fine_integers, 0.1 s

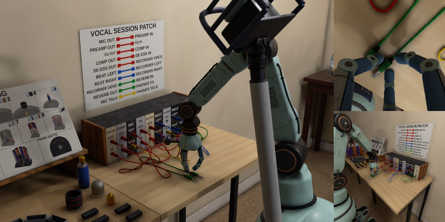R 327 98 35, 0 0 -100, 27 -96 0, 24, tips 0 -20 147, 17 10 147, -17 10 147. Base. Camera -596 1187 782, 65 -68 -33, -72 -69 0
32677,9796,3457,31094,4232,-54,2369,0,-1968,14712,1738,1004,14689,-1712,992,14673,0,0,0

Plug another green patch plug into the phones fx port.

31677,8925,2600,31136,4326,-122,2326,0,-2003,14658,1717,986,14678,-1684,984,14662,1,0,-1
